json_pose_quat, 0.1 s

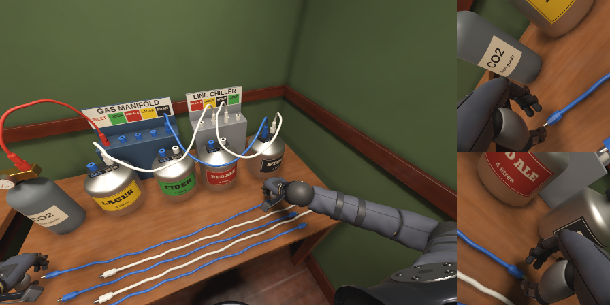R 462 -293 73, 7 -13 -99, 99 13 5, 23, tips 15 28 125, 24 66 125, 7 66 125, -10 40 66, -22 39 60. L 406 489 72, 8 24 -97, -100 1 -8, 23, tips 15 -28 124, 24 -66 125, 6 -65 125, -10 -40 66, -21 -39 59. Base. Camera 131 -22 683, 71 -20 -68, -27 -96 0
{"right": {"position": [0.462, -0.293, 0.073], "rotation": [0.070, 0.660, 0.748, -0.028], "gripper": 0.023, "thumb": [0.015, 0.028, 0.125], "index": [0.024, 0.066, 0.125], "middle": [0.007, 0.066, 0.125], "ring": [-0.010, 0.040, 0.066], "little": [-0.022, 0.039, 0.060]}, "left": {"position": [0.406, 0.489, 0.072], "rotation": [0.113, -0.703, 0.700, 0.056], "gripper": 0.023, "thumb": [0.015, -0.028, 0.124], "index": [0.024, -0.066, 0.125], "middle": [0.006, -0.065, 0.125], "ring": [-0.010, -0.040, 0.066], "little": [-0.021, -0.039, 0.059]}, "base": [0.000, 0.000, 0.000]}

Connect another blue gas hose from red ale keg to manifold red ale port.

{"right": {"position": [0.462, -0.293, 0.070], "rotation": [0.076, 0.653, 0.753, -0.029], "thumb": [0.014, 0.028, 0.124], "middle": [0.006, 0.066, 0.125], "ring": [-0.010, 0.040, 0.065], "little": [-0.021, 0.040, 0.060]}, "left": {"position": [0.406, 0.489, 0.068], "little": [-0.022, -0.039, 0.058]}}
